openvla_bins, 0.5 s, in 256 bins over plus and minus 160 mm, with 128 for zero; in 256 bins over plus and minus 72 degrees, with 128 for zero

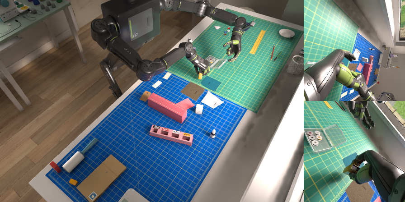R 305 -177 1466, 5 62 78, 98 11 -15, 16, tips 15 31 124, 24 61 126, 6 63 125, -10 40 64, -21 39 58. L 448 -284 1381, -77 51 -38, -45 -86 -25, 77, tips 15 0 124, 24 -91 126, 6 -94 125, -10 -40 67, -21 -39 60. Base. Camera 1102, -5 -63 -77

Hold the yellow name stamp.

115 122 81 170 148 146 4 128 128 128 127 127 128 128 127 128 128 128 124 128 128 125 100 145 117 128 128 128 105 128 116 128 128 139 128 128 141 128 128 128 128 128 128 128 128 128 128
